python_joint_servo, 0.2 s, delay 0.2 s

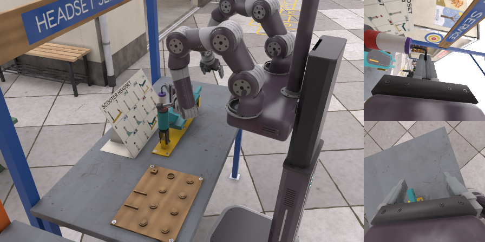R joints 10 34 45 77 -66 35 -42, 451 -376 211, 1 -54 -84, -100 -2 0, 94. L joints 5 31 60 102 -43 -100 -99, 454 73 338, 80 -60 0, 0 0 100, 5. Torso joints 833. Base. Camera -264 1145 1008, 43 -71 -55, -86 -51 -1
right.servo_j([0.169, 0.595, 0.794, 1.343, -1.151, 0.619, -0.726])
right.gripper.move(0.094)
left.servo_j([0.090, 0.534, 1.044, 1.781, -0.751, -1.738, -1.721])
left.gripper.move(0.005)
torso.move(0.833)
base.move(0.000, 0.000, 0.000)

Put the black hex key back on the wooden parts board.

right.servo_j([0.168, 0.591, 0.796, 1.346, -1.153, 0.619, -0.723])
left.servo_j([0.119, 0.535, 1.043, 1.776, -0.802, -1.726, -1.727])
left.gripper.move(0.000)
